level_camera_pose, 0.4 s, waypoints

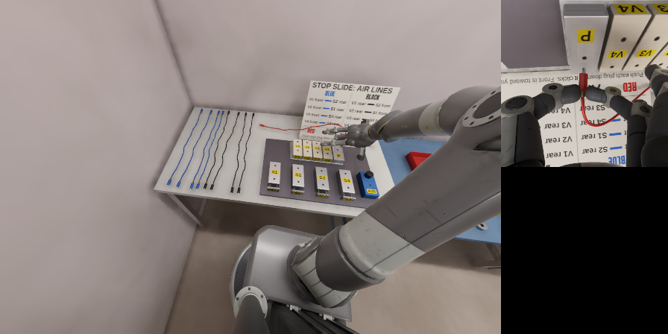R 457 621 551, -3 85 53, -98 -12 14, 4, tips 0 -17 159, 30 94 176, 0 11 161, -30 95 176. Base. Head 13 57. Camera 1547, 0 84 54, 100 0 0
R614655388497585553402488514004t500500500i500500500m500500500r500500500 B500500500 E500500

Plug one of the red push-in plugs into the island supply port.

R614656388497584554402488514000t500509494i500498502m500485490r500497502
